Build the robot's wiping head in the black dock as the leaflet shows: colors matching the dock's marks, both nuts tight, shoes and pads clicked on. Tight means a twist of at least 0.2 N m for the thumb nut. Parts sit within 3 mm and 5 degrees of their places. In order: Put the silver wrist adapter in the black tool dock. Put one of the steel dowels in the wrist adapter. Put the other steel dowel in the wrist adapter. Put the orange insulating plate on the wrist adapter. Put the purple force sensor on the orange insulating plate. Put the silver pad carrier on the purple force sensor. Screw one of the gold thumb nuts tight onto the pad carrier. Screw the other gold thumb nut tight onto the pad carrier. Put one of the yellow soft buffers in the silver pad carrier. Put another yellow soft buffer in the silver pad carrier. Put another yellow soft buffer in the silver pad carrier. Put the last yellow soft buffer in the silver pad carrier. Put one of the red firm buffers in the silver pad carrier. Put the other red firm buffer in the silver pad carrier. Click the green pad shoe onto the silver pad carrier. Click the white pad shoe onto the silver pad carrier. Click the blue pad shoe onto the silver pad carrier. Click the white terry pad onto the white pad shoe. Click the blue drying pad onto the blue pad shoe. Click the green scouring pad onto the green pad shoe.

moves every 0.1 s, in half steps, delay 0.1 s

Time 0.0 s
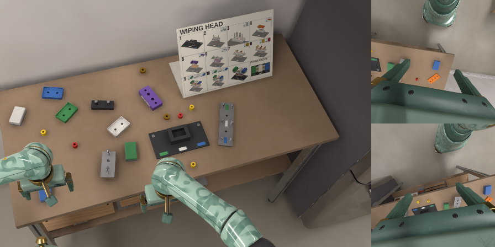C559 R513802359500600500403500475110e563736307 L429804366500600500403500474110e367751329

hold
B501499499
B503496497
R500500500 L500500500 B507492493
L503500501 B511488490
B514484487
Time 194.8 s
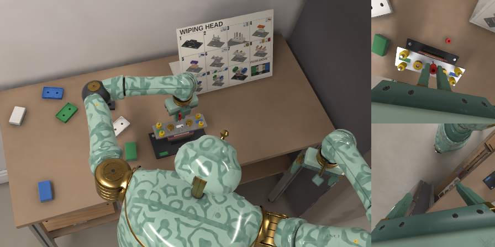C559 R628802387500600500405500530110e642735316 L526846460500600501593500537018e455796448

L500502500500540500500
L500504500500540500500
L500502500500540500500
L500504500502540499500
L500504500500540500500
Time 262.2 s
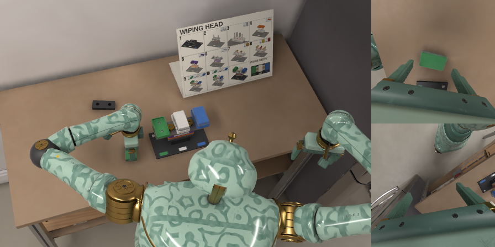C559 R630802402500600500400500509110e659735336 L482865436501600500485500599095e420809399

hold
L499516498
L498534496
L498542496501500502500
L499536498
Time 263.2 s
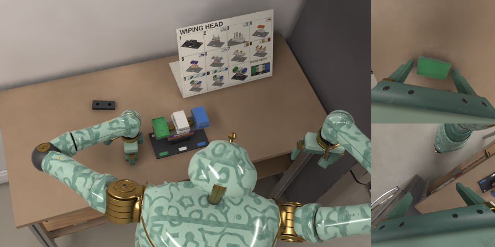C559 R630802402500600500400500509110e659735336 L482874436500600500485500599095e421812398

L500500500500500500460
L499498498500500500490
L501498497500500500490
L502498499500500500490
L500500500
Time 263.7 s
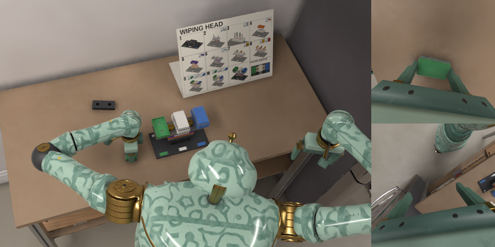C559 R630802402500600500400500509110e659735336 L482874436500600500485500599072e421812398

hold
hold
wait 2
L500472500500498500500
L500440500
L500408500500494500500
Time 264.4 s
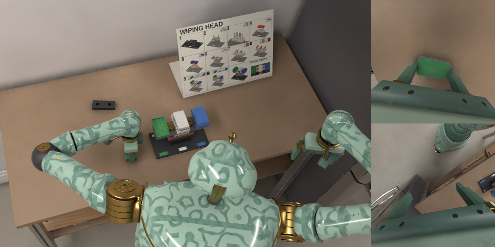C559 R630802402500600500400500509110e659735336 L482870436500600500484500599072e420810398

L502390499500492500500
L513382506500490500500
L529386514498488501500
L559408528498488501500
L582436542498488501500
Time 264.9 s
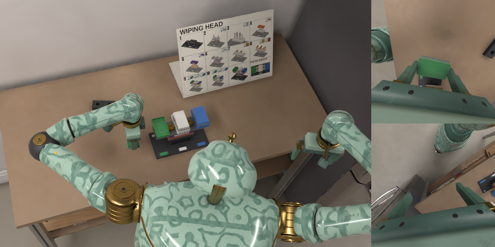C559 R630802402500600500400500509110e659735336 L486843438501600501476500597072e424797407

L598470549500490500500
L597496547500492500500
L575514536502494499500
L547522524502494499500
L522518511
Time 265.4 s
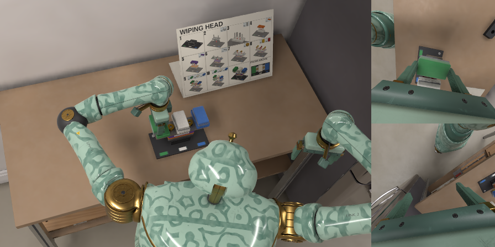C559 R630802402500600500400500509110e659735336 L508839449500600500469500595072e442796423

hold
hold
hold
hold
hold
L499502498501500497500
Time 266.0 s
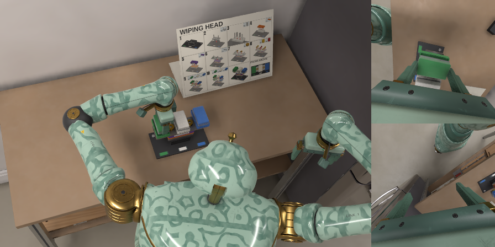C559 R630802402500600500400500509110e659735336 L509841450500600500468500595072e443796423

L499504498
L497508499501500497500
L499510498
L500512500
L500510500
